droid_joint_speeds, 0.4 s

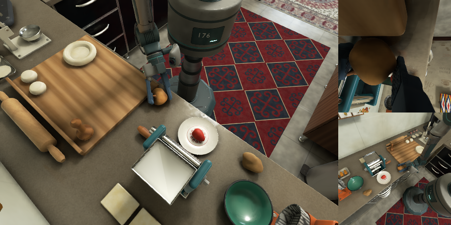R joints 48 57 128 -63 -53 -5, 461 -217 25, 73 25 -63, -30 95 3, 61. Torso joints 317. Camera 864 -266 645, -47 7 -88, 10 100 3

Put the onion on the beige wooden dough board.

[0.03, -0.10, 0.00, -0.09, 0.05, 0.11, 0.61, 0.000]
